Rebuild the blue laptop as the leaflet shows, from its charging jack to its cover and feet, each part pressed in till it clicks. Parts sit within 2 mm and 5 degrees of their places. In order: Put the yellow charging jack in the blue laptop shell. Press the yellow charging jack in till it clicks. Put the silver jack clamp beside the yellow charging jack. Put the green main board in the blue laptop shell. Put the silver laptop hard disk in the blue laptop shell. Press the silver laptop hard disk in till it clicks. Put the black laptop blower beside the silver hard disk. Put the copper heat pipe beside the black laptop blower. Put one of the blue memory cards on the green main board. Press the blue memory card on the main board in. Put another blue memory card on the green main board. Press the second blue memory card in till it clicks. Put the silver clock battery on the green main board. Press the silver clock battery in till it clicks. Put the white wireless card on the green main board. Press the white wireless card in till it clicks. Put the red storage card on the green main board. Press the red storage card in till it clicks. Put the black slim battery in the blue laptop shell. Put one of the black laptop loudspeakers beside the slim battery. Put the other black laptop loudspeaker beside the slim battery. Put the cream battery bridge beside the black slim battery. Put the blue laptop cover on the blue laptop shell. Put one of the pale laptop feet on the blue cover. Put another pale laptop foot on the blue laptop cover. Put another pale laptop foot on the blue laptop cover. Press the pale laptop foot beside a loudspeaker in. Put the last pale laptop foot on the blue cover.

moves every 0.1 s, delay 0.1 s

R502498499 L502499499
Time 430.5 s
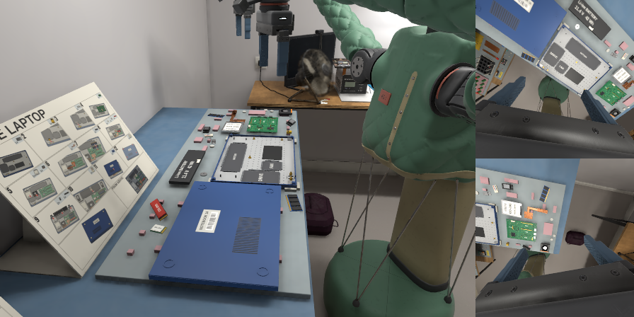C526 R508540601500600500474500597110e600493688 L523544454500600500474500597110e600510357

R502496499 L502497499
R501491500e495490497 L501491499e496494502
R501484500e495482497 L501484500e496486502
R502478499e495477497 L502478500e496481502
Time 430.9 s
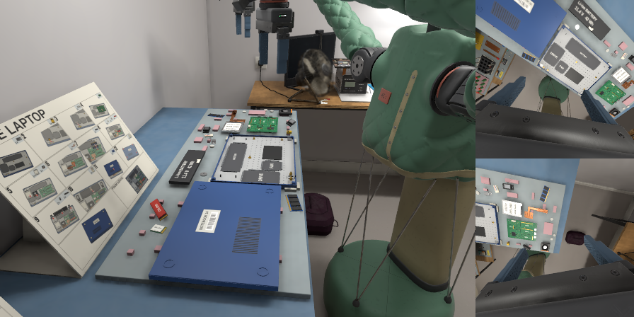C526 R508538601500600500474500597110e600492688 L522541454500600500474500597110e600509357

R502474499e495476496 L502474499e496481502
R502473499e495475495 L502473499e496481502
R502476499e495476496 L502477499e496482502
R501479499e495477497 L501480499e496482501
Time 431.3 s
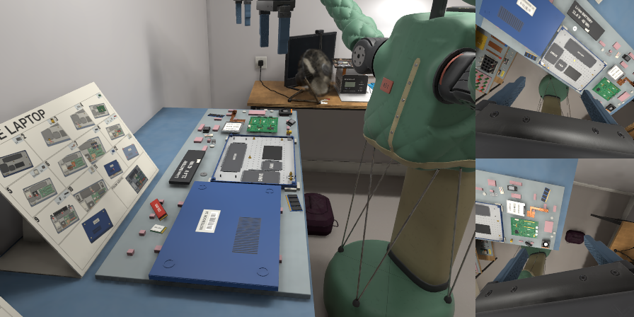C526 R508527601500600500474500597110e600482688 L523531454500600500474500597110e600500357

R501479499e494477497 L501480499e496482501
R502478499e494477497 L501478499e496481501
R502477499e495476497 L502477499e496480502
R502477499e495476497 L502478499e496480502
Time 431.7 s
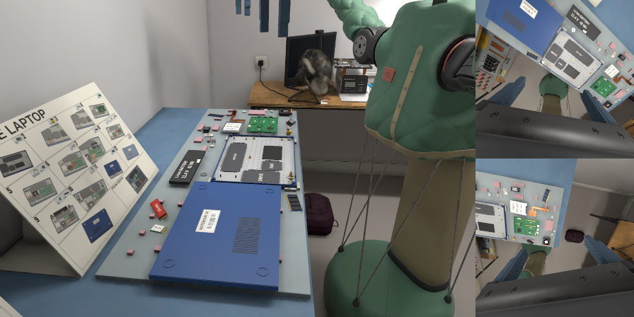C526 R508519601500600500474500597110e600474688 L522522454500600500474500597110e600491357

R502478499e495477496 L502479499e496481501
R502479499e494477496 L501479499e496482502
R501482499e494479497 L501483499e496483501
R501489500e493485498 L502490499e496489500
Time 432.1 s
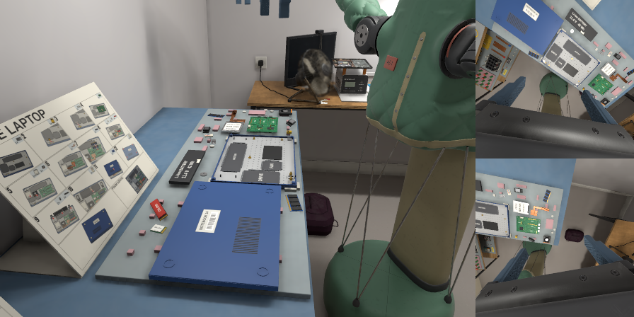C526 R508510601500600500474500597110e600464688 L522513454500600500474500597110e600482357

hold
hold
hold
hold
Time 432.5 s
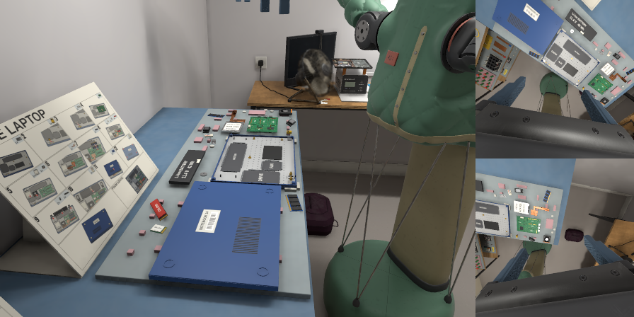C526 R508508601500600500474500597110e600461688 L523512454500600500474500597110e600479356

hold
B497502498
R502498499 B488509493
L503498499 B476518486
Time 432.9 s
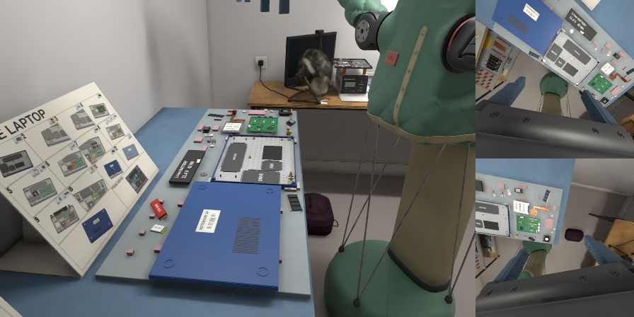C526 R509509601501600500475500597110e601461688 L523512454501600500475500597110e601478356

B467526480
B463529477
B466526479
B474520484
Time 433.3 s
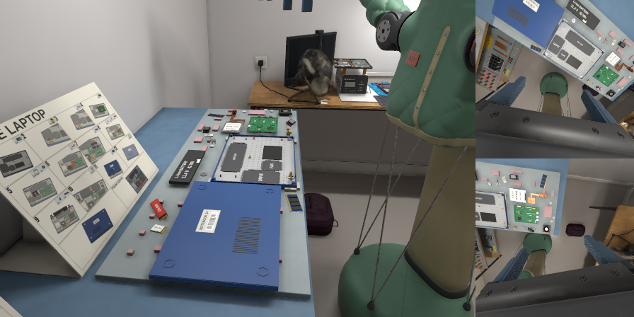C526 R533507603499600500481500598110e626461685 L538511455500600500481500598110e608478353

B486511491
hold
hold
hold
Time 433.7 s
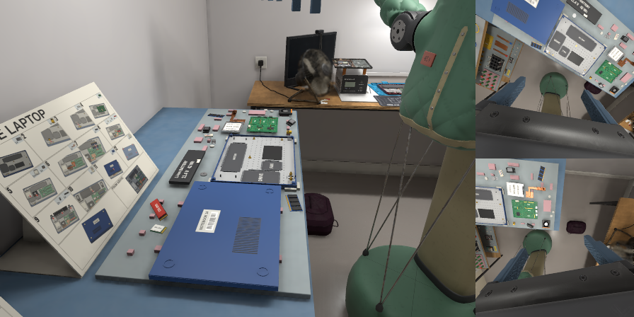C526 R538509603501600500483500599110e636460682 L539512456501600500483500599110e608479353

hold
hold
hold
hold
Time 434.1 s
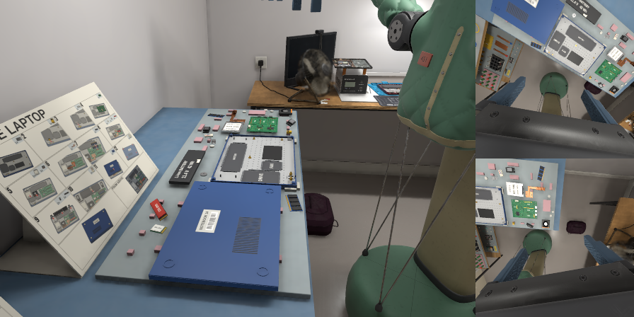C526 R540508604500600500483500599110e638461683 L541511456500600500483500599110e610478352

hold
hold
hold
hold
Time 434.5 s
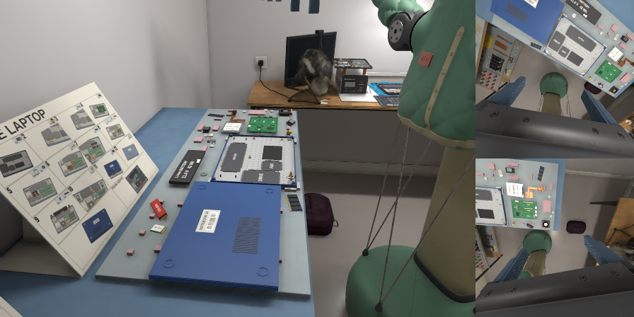C526 R538509604501600500483500599110e637461683 L539512456501600500483500599110e609478353

R505497499
R503499501500501500500
R501501503499502500500
R501502504499502500500
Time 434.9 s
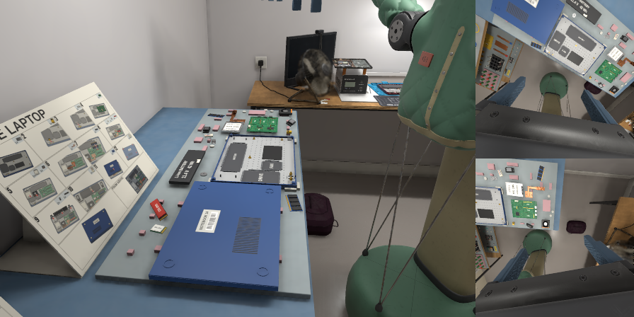C526 R539508604500600500484500599110e638462683 L541511456500600500483500599110e609478352

R502502506499502501500
R503503507499503501500e500503502
R503503508499504500500e501502502
R504504509498504500500e501505503
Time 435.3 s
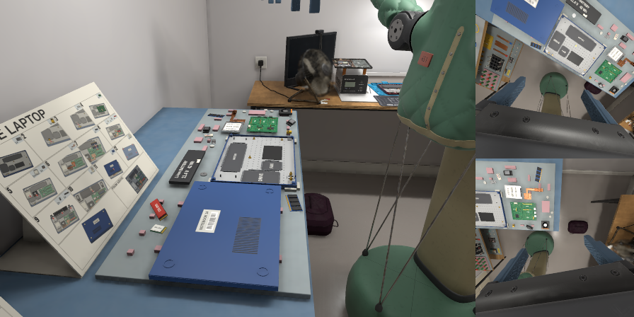C526 R539510607500600498488502599110e640465685 L540512456500600500483500599110e609478352

R503506509498504500500e501508505
R503507510498504500500e501509505
R503508511498505500500e501510506
R503509512498505500500e502512507
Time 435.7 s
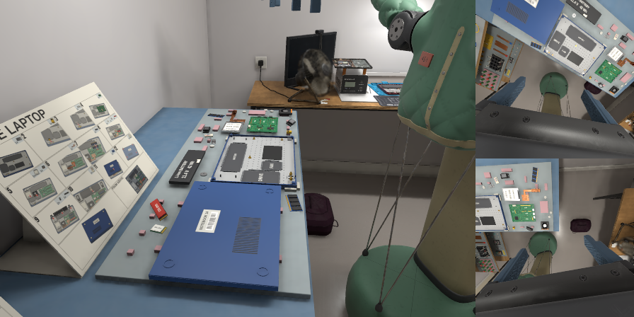C526 R540514612500600494494506600110e642469688 L540512456500600500483500599110e609478352

R503510512497505500500e502513507
R503511511497506500500
R503512510497506500500
R503514510497506500500
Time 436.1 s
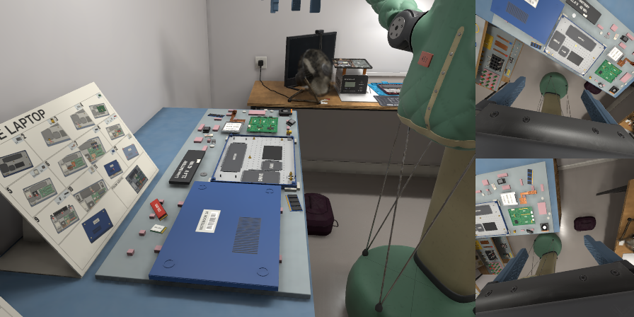C526 R540519618499599490503510599110e645477693 L540512456500600500483500599110e609478352

R503516510496506500500
R503517508496506500500
R502518507496506499500
R502519505496506499500e496522507
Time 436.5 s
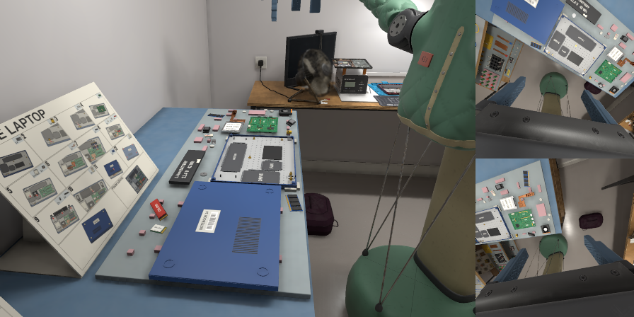C526 R540527622498599484512517598110e648487697 L540512456500600500483500599110e609479352

R501520503496506499500e494527508
R500521502496505499500e492529508
R500522499496505498500e491530508
R500522496496505498500e489532507
